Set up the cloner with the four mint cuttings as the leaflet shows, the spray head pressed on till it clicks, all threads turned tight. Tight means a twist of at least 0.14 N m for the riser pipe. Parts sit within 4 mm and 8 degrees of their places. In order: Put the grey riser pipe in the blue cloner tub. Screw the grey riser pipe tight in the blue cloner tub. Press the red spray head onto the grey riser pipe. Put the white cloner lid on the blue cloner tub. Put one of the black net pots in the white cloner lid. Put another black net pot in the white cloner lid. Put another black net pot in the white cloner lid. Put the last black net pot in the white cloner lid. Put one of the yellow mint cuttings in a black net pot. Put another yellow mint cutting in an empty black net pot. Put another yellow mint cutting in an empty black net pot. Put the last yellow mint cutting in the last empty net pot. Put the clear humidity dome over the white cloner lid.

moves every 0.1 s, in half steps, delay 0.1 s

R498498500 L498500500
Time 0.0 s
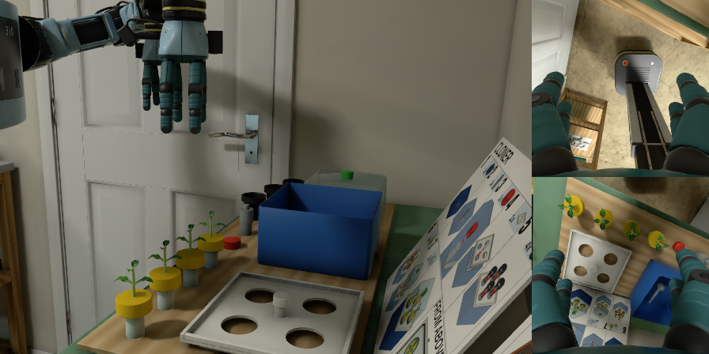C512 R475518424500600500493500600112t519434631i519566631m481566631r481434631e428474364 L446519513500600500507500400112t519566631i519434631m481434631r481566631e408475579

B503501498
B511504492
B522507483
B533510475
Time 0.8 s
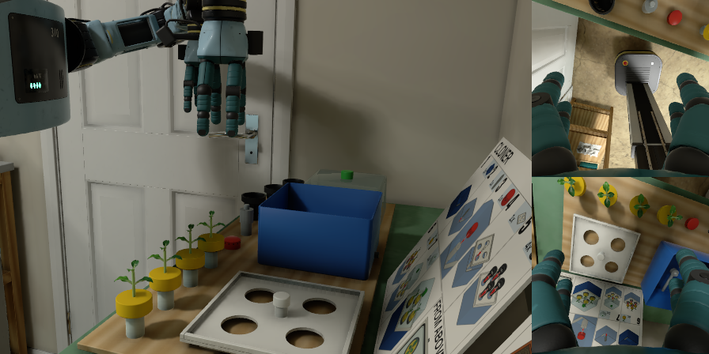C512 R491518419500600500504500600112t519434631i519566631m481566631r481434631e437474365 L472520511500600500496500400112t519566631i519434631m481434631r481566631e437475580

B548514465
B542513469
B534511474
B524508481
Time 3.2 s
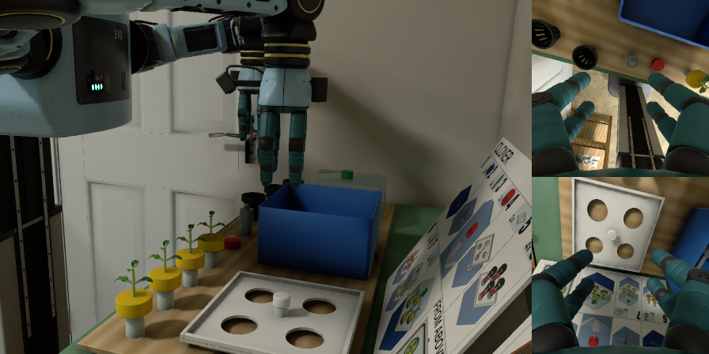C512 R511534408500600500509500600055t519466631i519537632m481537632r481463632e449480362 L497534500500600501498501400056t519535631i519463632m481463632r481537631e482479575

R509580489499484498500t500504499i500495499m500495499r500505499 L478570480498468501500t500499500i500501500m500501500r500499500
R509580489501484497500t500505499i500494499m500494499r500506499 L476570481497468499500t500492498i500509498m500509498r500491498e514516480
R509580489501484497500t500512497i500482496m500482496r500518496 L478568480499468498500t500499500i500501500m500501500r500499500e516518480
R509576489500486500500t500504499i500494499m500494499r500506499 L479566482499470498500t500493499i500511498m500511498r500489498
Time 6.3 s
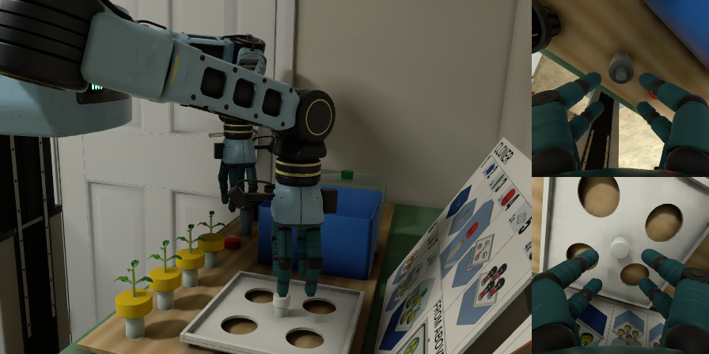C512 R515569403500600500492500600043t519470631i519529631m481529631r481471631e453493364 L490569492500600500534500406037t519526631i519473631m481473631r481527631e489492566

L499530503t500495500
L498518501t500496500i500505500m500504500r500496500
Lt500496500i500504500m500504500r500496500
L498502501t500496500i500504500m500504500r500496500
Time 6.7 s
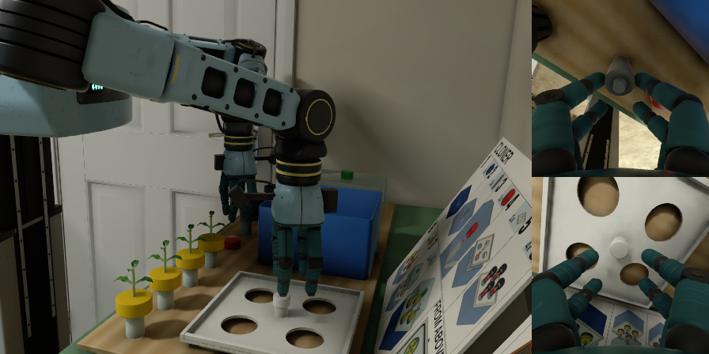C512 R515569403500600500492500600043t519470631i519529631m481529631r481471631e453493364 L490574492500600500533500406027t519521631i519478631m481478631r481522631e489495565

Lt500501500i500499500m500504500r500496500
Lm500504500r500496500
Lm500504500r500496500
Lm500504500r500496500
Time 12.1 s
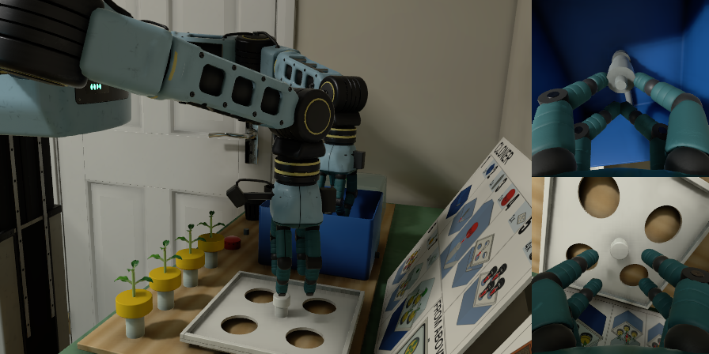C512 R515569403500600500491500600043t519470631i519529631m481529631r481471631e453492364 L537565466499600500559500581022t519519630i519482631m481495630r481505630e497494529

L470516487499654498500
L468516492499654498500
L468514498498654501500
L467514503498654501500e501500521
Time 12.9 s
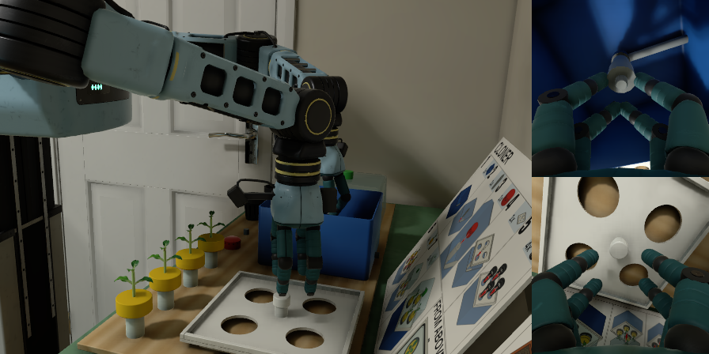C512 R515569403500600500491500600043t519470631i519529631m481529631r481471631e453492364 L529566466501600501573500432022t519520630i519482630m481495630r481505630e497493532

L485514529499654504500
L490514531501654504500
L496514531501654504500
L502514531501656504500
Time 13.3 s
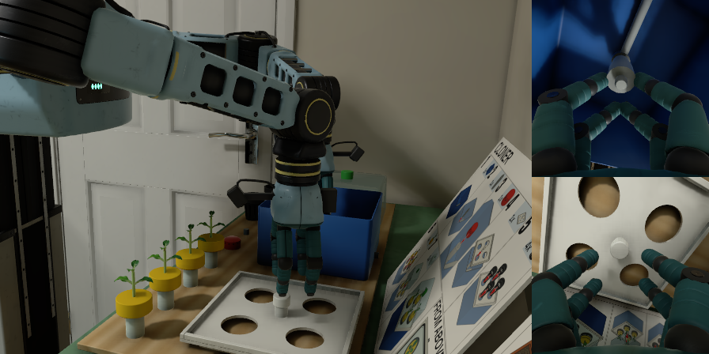C512 R515569403500600500492500600043t519470631i519529631m481529631r481471631e453492364 L527566469502600500498500400022t519520630i519482630m481495630r481505630e497492538

L508514529501656504500
L514514527501654504500
L519514523503654503500
L521514518503654501500
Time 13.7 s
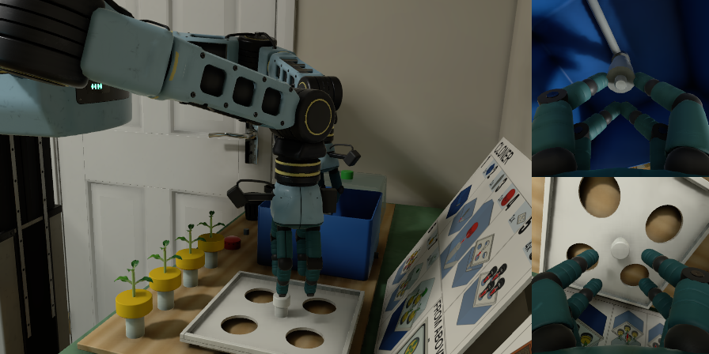C512 R515569403500600500492500600043t519470631i519529631m481529631r481471631e453492364 L529566473501600499423500436022t519519630i519481630m481495630r481505630e496493541

L524514513503654501500
L524514509504654501500
L526514502504654501500
L522514497504646499500
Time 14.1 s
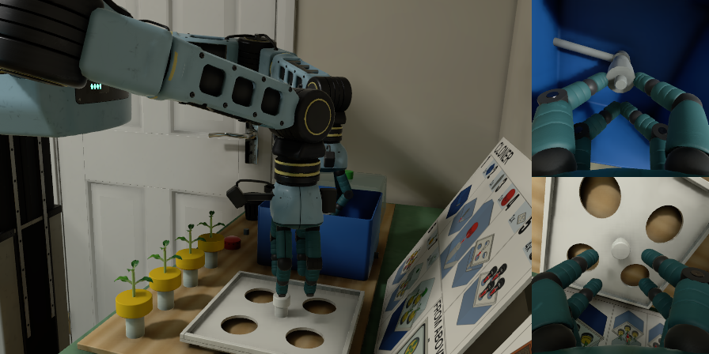C512 R515569403500600500492500600043t519470631i519529631m481529631r481471631e453492364 L533566474501600498401501515022t519519630i519481630m481495630r481505630e496494541

L516514499502608499500
hold
hold
L503514508504510499500
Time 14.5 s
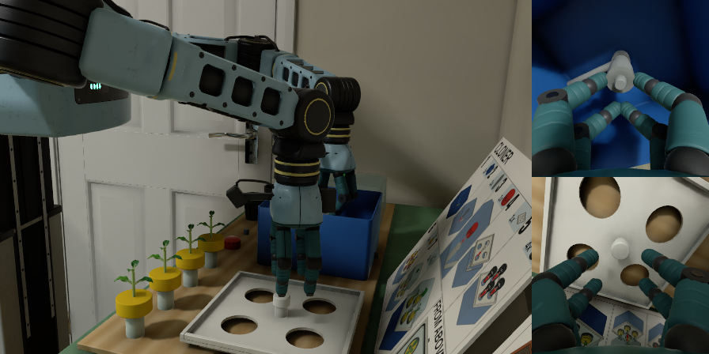C512 R515569403500600500492500600043t519470631i519529631m481529631r481471631e453492364 L536566473500600498428501569022t519519630i519481630m481495630r481505630e497495538

hold
L501514508
hold
L498510507t500493498i500512496m500510495r500490495
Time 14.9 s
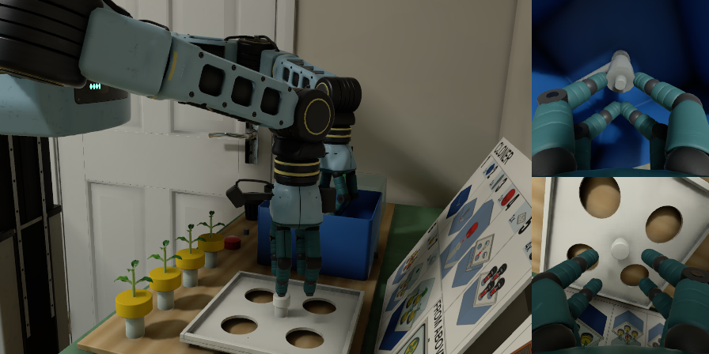C512 R515569403500600500491500600043t519470631i519529631m481529631r481471631e453492364 L536566472500600499433501574022t519519630i519481630m481495630r481506630e497495537

L496504501t501500500i500499500m500499500r500499500
L490502501502474499500t500502500i500498500m500498500r500502500e502492493
Re500506500 L485502505502426499500t500504500i500497500m500496500r500504500
L477498508502382499500t499511500i500491500m500485500r500516500
L474498509500356500500t499512500i500490500m500482500r500518500
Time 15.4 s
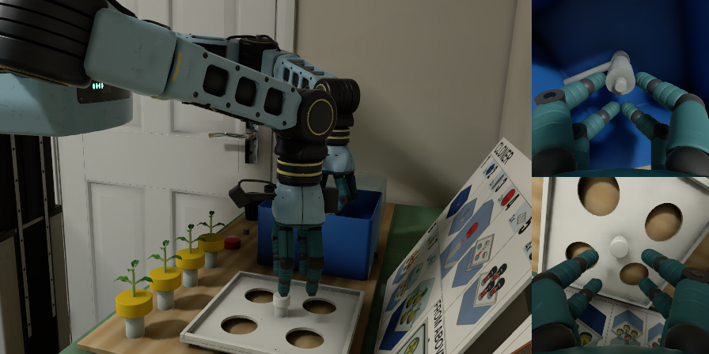C512 R515569403500600500491500600043t519470631i519529631m481529631r481471631e453492364 L535567473500600500419500558029t519522630i519478631m481492631r481509630e497495537

L471498508500346500500t499508500i500494500m500484500r500516500e499492515
L472500503500342500500t500499501i500500501e500490506
L474500498500342500500t500495501i500502500
L476498491500342500500m500498500
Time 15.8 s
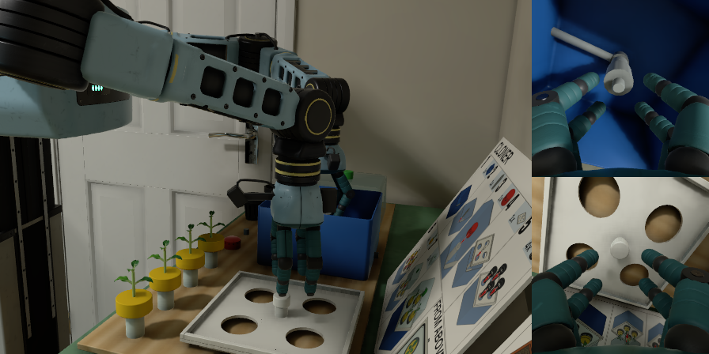C512 R515569403500600500491500600043t519470631i519529631m481529631r481471631e453493364 L531567473500600500402500478043t518530631i519471631m481475631r481526631e497493540

L478500486498342501500t500498500
L481500481498340501500i500501500
L486500479500340500500
L490500478500340500500
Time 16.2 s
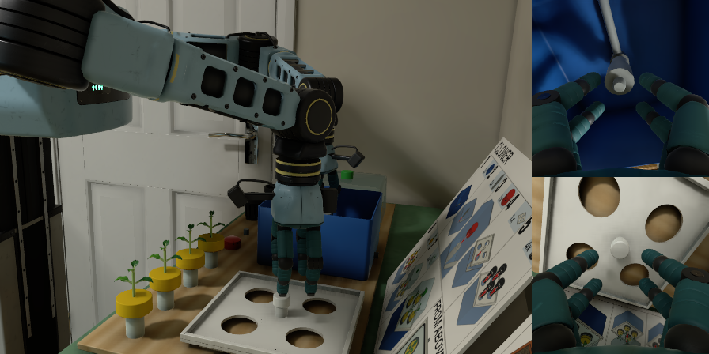C512 R515569403500600500491500600043t519470631i519529631m481529631r481471631e453493364 L528567471500600500455500411038t519527631i519473631m481473631r481527631e497493539

L496500476500342500500
L502500476500342500500
L507500478500342500500
L512500481500340500500e498498471
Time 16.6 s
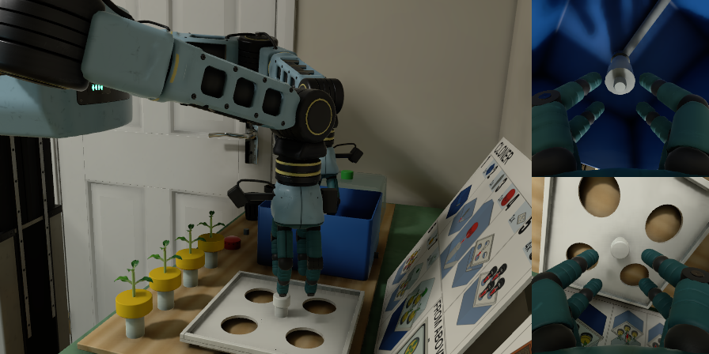C512 R515569403500600500491500600043t519470631i519529631m481529631r481471631e453493364 L528567467500600500540500408038t519527631i519473631m481473631r481527631e497493535

L516500486499340498500
L522500490499340498500
L521500495500342500500
L523500500500342500500
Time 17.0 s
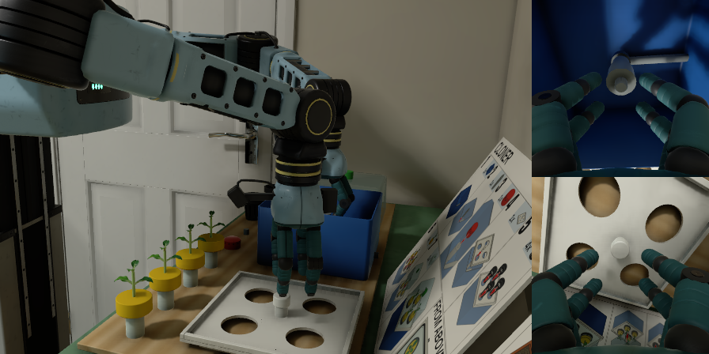C512 R515569403500600500491500600043t519470631i519529631m481529631r481471631e453492364 L531567464500600500596500473038t519527631i519473631m481473631r481527631e497493531

L521500505500342500500
L521500512500342500500
L519498517499342498500
L515498520500342500500
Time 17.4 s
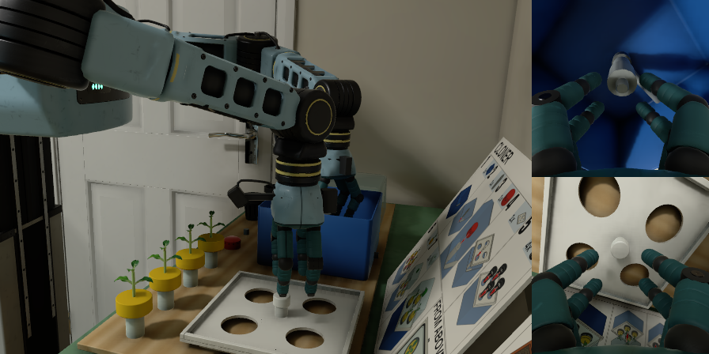C512 R515569403500600500491500600043t519470631i519529631m481529631r481471631e453492364 L534567465499600500588500547038t519527631i519473631m481473631r481527631e497493529

L510498524500340500500
L507500527500340500500e501494515
L502500523500368500500e500488513
L499500515500414500500e500492506
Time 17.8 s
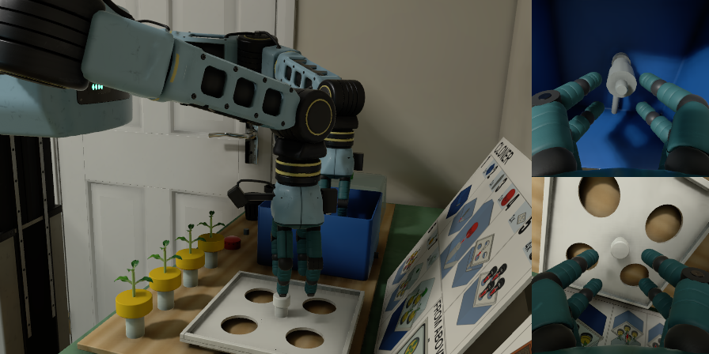C512 R515569403500600500491500600043t519470631i519529631m481529631r481471631e453492364 L537567468500600500509500600038t519527631i519473631m481473631r481527631e497493531

hold
hold
hold
hold
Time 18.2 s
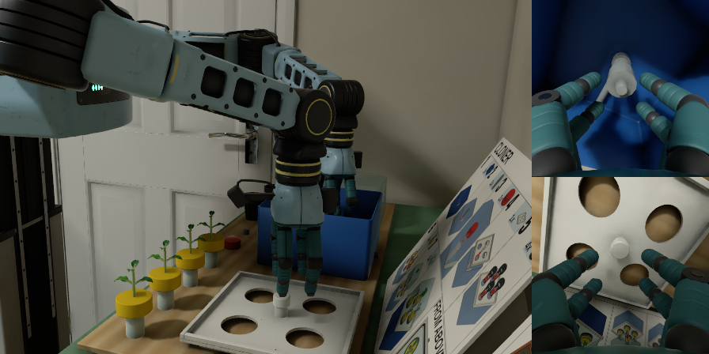C512 R515569403500600500491500600043t519470631i519529631m481529631r481471631e453493364 L537567470500600500482500598038t519527631i519473631m481473631r481527631e497492532

hold
L499500503t500494500i500506500m500505500r500495500
L499502503t500497500i500504500m500504500r500497500
Lt500488497i500518495m500518495r500483495
Lt500495500i500505500m500504500r500496500
Lt500499501i500504501m500503501r500497501
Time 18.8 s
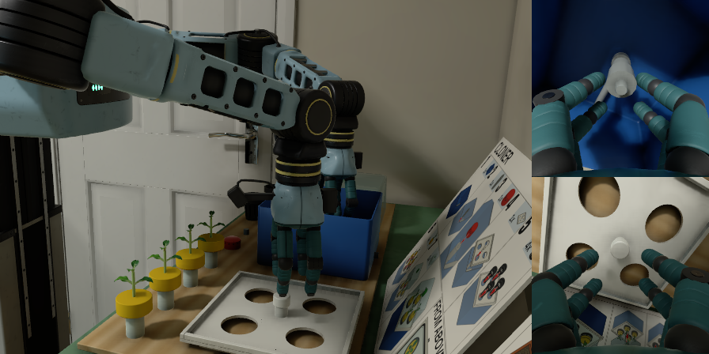C512 R515569403500600500491500600043t519470631i519529631m481529631r481471631e453493364 L537568470500600500482500598027t519522631i519479630m481479630r481522630e497492532

Lt500502501i500497501m500499502r500500502
L497502503t500490497i500515495m500513496r500488496
L498504501500508500500t500479491i500530485m500528486r500472486
L498504494500548500500t500473486i500539476m500535477r500465478
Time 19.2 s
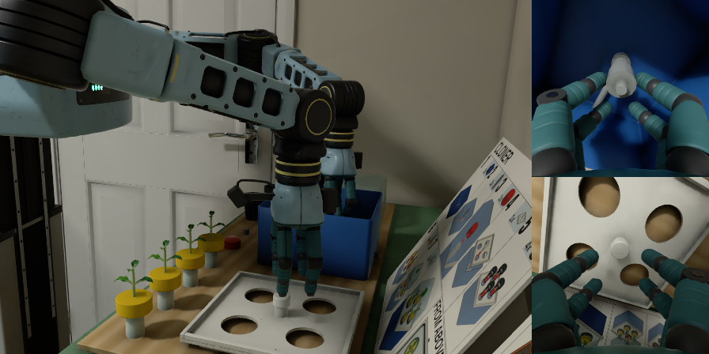C512 R515569403500600500491500600043t519470631i519529631m481529631r481471631e453493364 L537567470500600500482500598027t519522631i519479631m481483631r481518630e497492532

L495504487499596498500t500476488i500537478m500524484r500476485
L493504481499632498500t500476489i500536480m500521487r500479487
L488502479500650500500r500480488
L485502480500656500500t500477490
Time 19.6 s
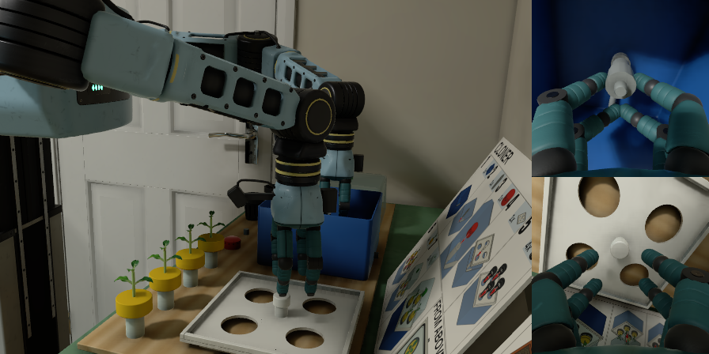C512 R515569403500600500491500600043t519470631i519529631m481529631r481471631e453493364 L537568468500600500522500598021t519519630i519481630m481495626r481505626e497493531

L480504484500660500500i500535481m500520487
L475502488499660498500
L472502493499660498500t500478491i500534482m500519488r500481489
L472502497500660500500i500533483m500518489r500482489
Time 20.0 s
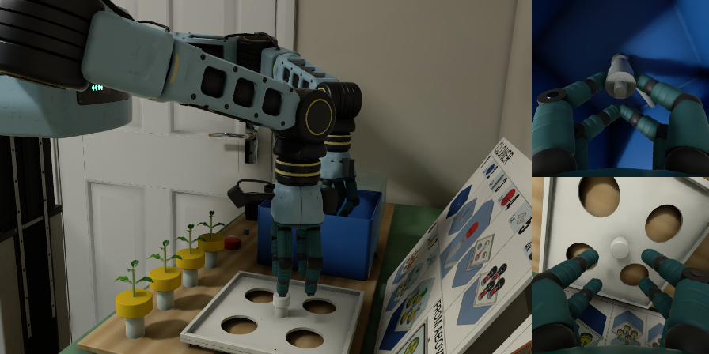C512 R515569403500600500491500600043t519470631i519529631m481529631r481471631e453493364 L534568465500600500589500546021t519519630i519482630m481495626r481505626e497494529

L472504503500658500500
L474504509500658500500t500479492r500482490
L475502513498658501500i500532484m500517490r500483490
L479502518498660501500
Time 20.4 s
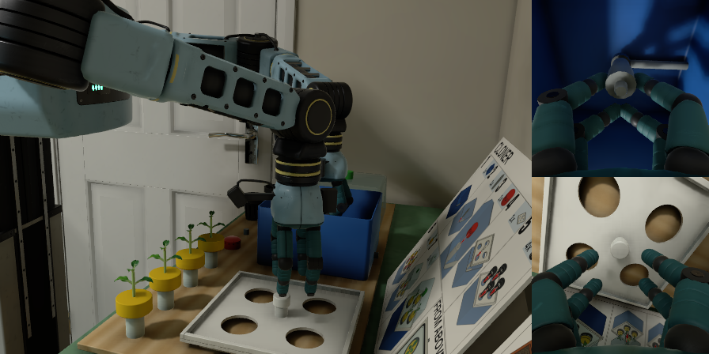C512 R515569403500600500491500600043t519470631i519529631m481529631r481471631e453493364 L530568465500600501592500461022t519519630i519482630m481495626r481506626e497494531

L483504523498660501500
L488504525500660500500t500480492i500530485m500516491r500484491e501496521
L492504526500660500500t500481493m500515492r500485492
L498504526500660500500i500529486
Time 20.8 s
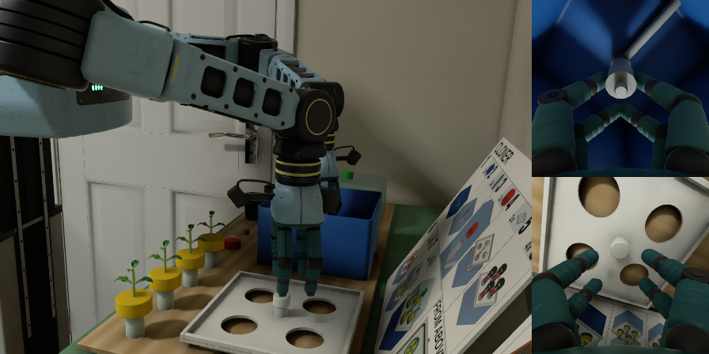C512 R515569403500600500491500600043t519470631i519529631m481529631r481471631e453493364 L528568468500600500529500404022t519519630i519481630m481495626r481506626e497494536

L505502526501660502500r500486492
L508502523501660502500
L514502521501660502500t499482493i500528487m500514492r500487493
L516504516500658500500
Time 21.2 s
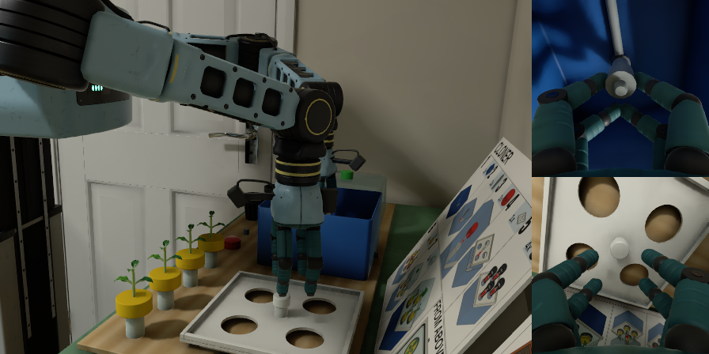C512 R515569403500600500491500600043t519470631i519529631m481529631r481471631e453493364 L529568472500600500444500417022t519519630i519481630m481495627r481506627e497494539

L519504512500658500500m500513492
L522504507500660500500
L522504501500660500500t500483494i500527487m500513493
L521504495500660500500
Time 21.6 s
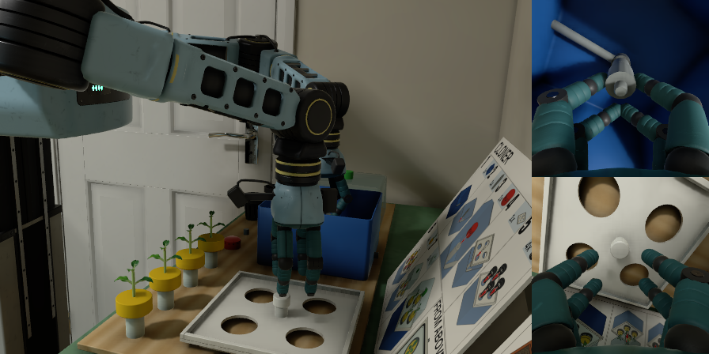C512 R515569403500600500491500600043t519470631i519529631m481529631r481471631e453493364 L532568473500600500401500490022t518519630i519481630m481495627r481506627e497495539

L518504492500652500500
L513502494502610499500
L505502496502564499500
hold
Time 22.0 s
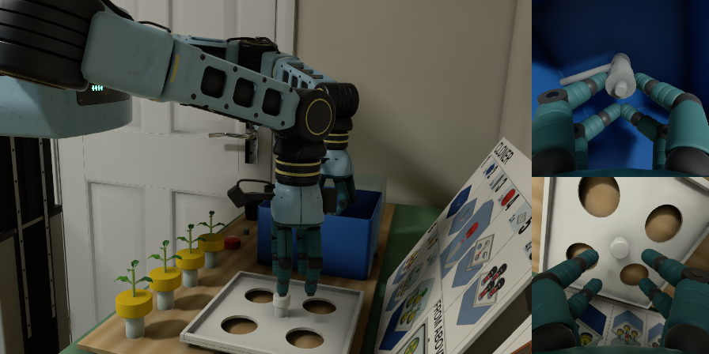C512 R515569403500600500491500600043t519470631i519529631m481529631r481471631e453493364 L535569473500600499420500560022t518519630i519481630m481495627r481506627e497496537

hold
hold
hold
hold
